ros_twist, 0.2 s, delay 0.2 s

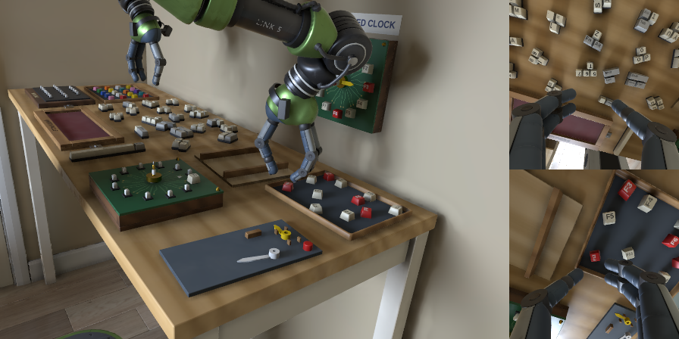R 436 -243 869, 0 -1 -100, 49 -87 0, 30, tips 0 -24 145, 12 23 146, -12 22 146. L 378 261 954, 0 -1 -100, 26 -97 1, 50, tips 0 34 145, 12 -34 146, -12 -33 147. Base. Camera -10 -746 1129, 56 74 -37, 81 -58 6

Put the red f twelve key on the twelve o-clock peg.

right_twist: {linear: {x: -0.002, y: 0.001, z: 0.001}, angular: {x: 0.00, y: 0.00, z: 0.00}}
right_gripper: {position: 0.030}
right_thumb: {thumb_x: 0.000, thumb_y: 0.000, thumb_z: 0.000}
right_index: {index_x: 0.000, index_y: 0.000, index_z: 0.000}
right_middle: {middle_x: 0.000, middle_y: 0.000, middle_z: 0.000}
left_twist: {linear: {x: -0.002, y: 0.001, z: 0.000}, angular: {x: 0.00, y: 0.00, z: 0.00}}
left_gripper: {position: 0.050}
left_thumb: {thumb_x: 0.000, thumb_y: 0.000, thumb_z: 0.000}
left_index: {index_x: 0.000, index_y: 0.000, index_z: 0.000}
left_middle: {middle_x: 0.000, middle_y: 0.000, middle_z: 0.000}
cmd_vel: {linear: {x: 0.000, y: 0.000}, angular: {z: 0.00}}
